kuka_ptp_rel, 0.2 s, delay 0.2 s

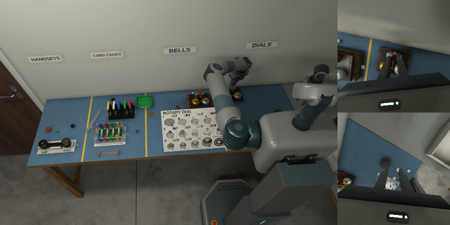R joints 98 65 -105 130 -93 82 -46, 457 -328 228, 0 0 -100, -93 -36 0, 36. L joints 85 7 -110 65 -99 68 -96, 744 25 103, 19 8 -98, 36 -93 0, 21. Torso joints 907. Base. Camera -423 542 1421, 58 -1 -81, -5 -100 -2

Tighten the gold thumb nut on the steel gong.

L: PTP_REL {A1 -0.06, A2 -0.04, A3 -0.01, A4 -0.12, A5 -0.01, A6 -0.04, A7 -0.05}
L: GRIP(0.0)
